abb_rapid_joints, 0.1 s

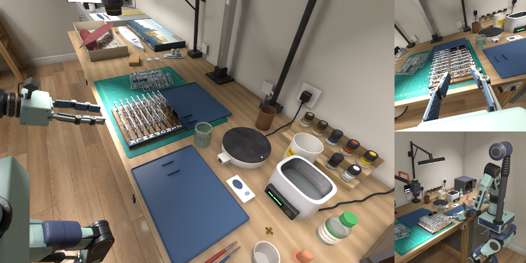R joints -106 31 -21 144 92 -51 -8, 295 287 926, 88 2 -47, 2 -100 1, 60. Torso joints 330. Base. Camera 299 -304 1338, 41 61 -68, 86 -51 6
MoveAbsJ [-105.9,31.3,-20.6,143.6,92.2,-51.4,-8.4], vmax, fine, tool0;
g_MoveTo 59.6;
Set_torso [330.1];
Set_base [0.0,0.0,0.0];

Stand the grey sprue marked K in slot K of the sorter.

Stop;
